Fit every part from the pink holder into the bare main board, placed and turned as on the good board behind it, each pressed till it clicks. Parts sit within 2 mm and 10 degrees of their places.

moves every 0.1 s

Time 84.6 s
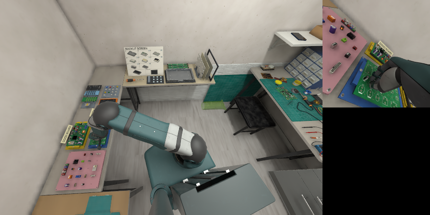C557 R381710315499600507402497518001t515539625i524553626m506555625e456583298

R500503500500501501500
hold
R500503500500500500500
R500503500
R500503500
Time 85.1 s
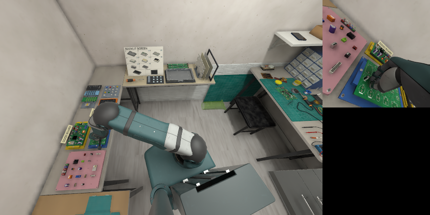C557 R381710315498600507402497518000t515538625i524553625m506555625e455583298

hold
hold
R500499500
R500496500
R500497499t500507497i500498499
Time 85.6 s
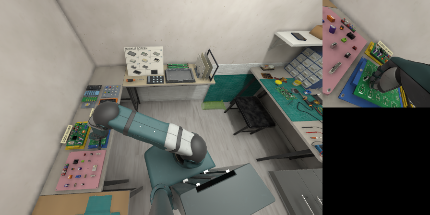C557 R381710315498600507402497518000t515538625i524553625m506555625e456583298

hold
R500502499
R500504499t500506498m500497499
R500504500t500504499i499499500m500498499
hold
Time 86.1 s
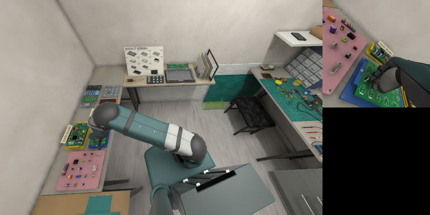C557 R381710314498600507402497518000t515539624i524553625m506555625e455583298

Rt500505499i499498500
Rt500506498i499497499m500497499
R500501500
R501500500
R501499500
